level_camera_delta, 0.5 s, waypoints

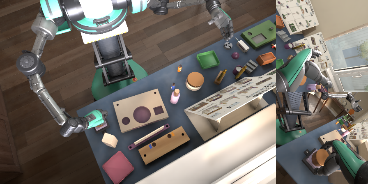R -257 956 272, -1 100 -1, 72 1 70, 70, tips 15 5 124, 24 89 125, 6 90 125, -10 41 66, -21 39 59. L 354 729 644, -43 -16 -89, -84 -29 46, 96, tips 15 12 123, 21 -106 124, 4 -106 125, -13 -107 122, -28 -104 102. Base. Camera 1026, -5 91 41, 100 5 0

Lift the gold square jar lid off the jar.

R500500501500617499499t500500500i500500500m500500500r500500500l500500500 L501501501500500500500 B500500500
